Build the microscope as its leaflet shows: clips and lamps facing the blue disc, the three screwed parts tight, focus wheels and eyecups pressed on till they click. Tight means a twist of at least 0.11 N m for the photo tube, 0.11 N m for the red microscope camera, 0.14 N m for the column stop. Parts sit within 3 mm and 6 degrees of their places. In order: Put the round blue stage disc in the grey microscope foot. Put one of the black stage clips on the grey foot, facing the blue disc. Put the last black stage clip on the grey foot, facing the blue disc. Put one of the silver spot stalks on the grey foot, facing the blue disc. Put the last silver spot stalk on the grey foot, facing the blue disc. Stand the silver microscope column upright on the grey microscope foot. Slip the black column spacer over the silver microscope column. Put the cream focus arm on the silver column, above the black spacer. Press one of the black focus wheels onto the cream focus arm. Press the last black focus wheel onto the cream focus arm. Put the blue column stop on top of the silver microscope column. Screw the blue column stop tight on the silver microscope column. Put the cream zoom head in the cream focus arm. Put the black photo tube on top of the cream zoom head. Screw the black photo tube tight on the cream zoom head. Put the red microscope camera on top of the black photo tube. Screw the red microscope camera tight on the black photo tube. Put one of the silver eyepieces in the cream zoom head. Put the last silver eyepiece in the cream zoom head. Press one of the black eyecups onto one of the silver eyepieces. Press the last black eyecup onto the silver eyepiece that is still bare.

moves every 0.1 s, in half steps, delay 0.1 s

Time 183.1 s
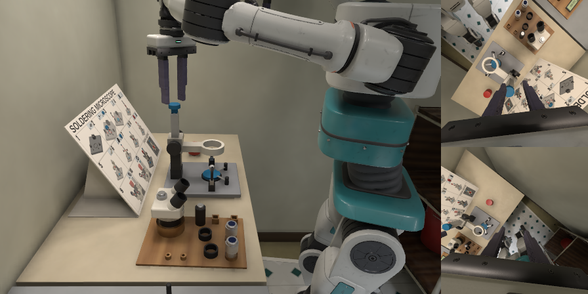C525 R528529524500600500587500549053e593479558 L466565451499600500432499427058e492506380

L508554380499470497540
L509556383499448497532
L509556387501440498500
L508556393501438498500
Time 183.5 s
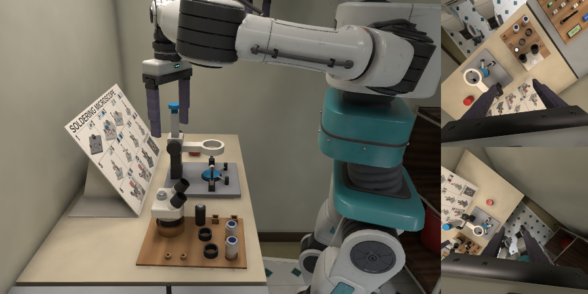C525 R528529524500600500587500549053e593479558 L468577425499600500460500408112e496510354

L506554408499444497500
L504554425499452497500
L503552446498468499500
L502552463498482499500
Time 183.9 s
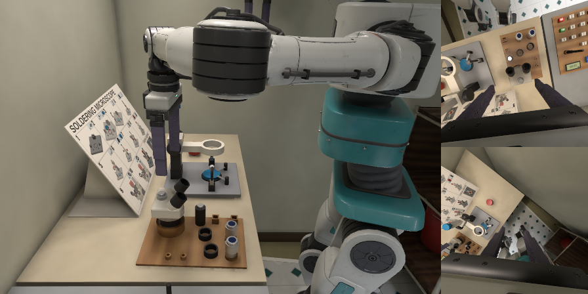C525 R528529524500600500587500549053e593479558 L469589408500600500495500400112e501516340

L500544480
L501532494500498500500
L500516500
L500506500
